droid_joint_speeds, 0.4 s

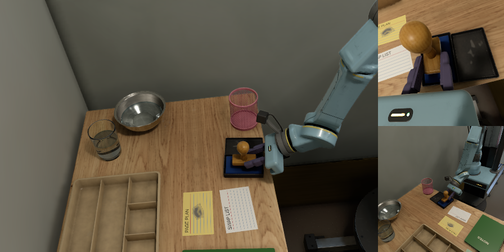R joints -22 35 -15 132 32 -55 -162, 596 35 804, 87 -15 -47, -16 -99 1, 29. Torso joints 377. Camera 685 770 1659, 5 -71 -70, -99 4 -12

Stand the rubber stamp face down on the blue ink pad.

[-0.18, 0.10, -0.16, 0.02, 0.12, -0.14, 0.24, 1.00, -0.002]
